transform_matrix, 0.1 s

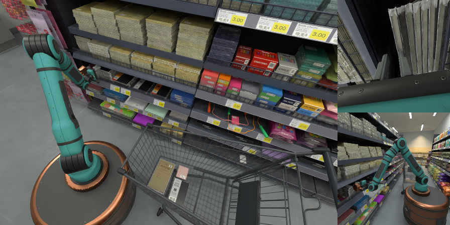R 746 528 641, 99 13 -1, 0 0 -100, 22. Base. Camera -10 -597 1497, 57 29 -76, 50 -87 4
matrix: 0.125 -0.005 0.992 0.746 -0.992 -0.002 0.125 0.528 0.001 -1.000 -0.005 0.641; gripper: 0.022
base: 0.000 0.000 0.000

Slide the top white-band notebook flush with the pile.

matrix: 0.126 -0.004 0.992 0.760 -0.992 -0.002 0.126 0.529 0.001 -1.000 -0.004 0.641
